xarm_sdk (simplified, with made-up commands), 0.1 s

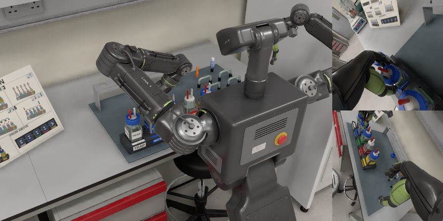R 310 -300 283, 0 0 -100, 70 72 1, 60, tips 14 9 124, 23 84 126, 7 85 125, -10 41 66, -21 39 60. L 398 146 148, 0 2 -100, -28 -96 -2, 60, tips 15 -9 124, 23 -84 125, 6 -84 125, -10 -40 66, -21 -39 59. Base. Camera -669 663 1038, 70 -38 -60, -49 -87 -2
right.set_servo_cartesian([309.9, -300.1, 282.6, 179.6, 0.0, 135.7])
right.set_gripper_position(532)
right.move_thumb(14.4, 9.3, 124.1)
right.move_index(23.5, 84.1, 125.6)
right.move_middle(6.7, 84.6, 125.0)
right.move_ring(-9.7, 40.7, 65.8)
right.move_little(-21.3, 38.8, 59.8)
left.set_servo_cartesian([398.1, 145.8, 147.8, -179.1, 0.1, -16.4])
left.set_gripper_position(531)
left.move_thumb(15.0, -9.4, 124.3)
left.move_index(23.4, -84.3, 125.2)
left.move_middle(5.9, -84.4, 125.0)
left.move_ring(-9.5, -40.3, 65.6)
left.move_little(-21.4, -39.2, 59.2)
base.move(0.0, 0.0, 0.0)

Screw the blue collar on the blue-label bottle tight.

right.set_servo_cartesian([309.9, -298.1, 283.2, 179.7, 0.1, 135.7])
right.set_gripper_position(531)
right.move_thumb(14.5, 9.3, 124.1)
right.move_index(23.4, 83.9, 125.6)
right.move_ring(-9.7, 40.8, 65.1)
right.move_little(-20.6, 38.9, 59.1)
left.set_servo_cartesian([397.9, 147.4, 147.3, -179.2, 0.4, -16.5])
left.set_gripper_position(530)
left.move_thumb(14.7, -8.8, 124.3)
left.move_index(23.4, -83.8, 125.1)
left.move_middle(5.9, -84.6, 125.0)
left.move_ring(-9.5, -40.3, 65.4)
left.move_little(-21.4, -39.3, 59.0)
